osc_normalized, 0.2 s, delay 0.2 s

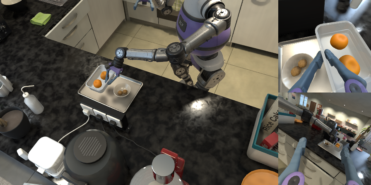R 394 -107 292, 38 92 -7, 92 -37 12, 100. L 758 236 90, 64 26 -72, 61 -75 26, 2. Camera 735 1185 1232, -10 -57 -81, -95 30 -10

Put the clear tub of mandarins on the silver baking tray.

[0.000, -0.001, 0.000, 0.000, 0.000, 0.000, -1.00, 0.008, -0.009, -0.100, 0.000, 0.000, 0.000, 1.00]
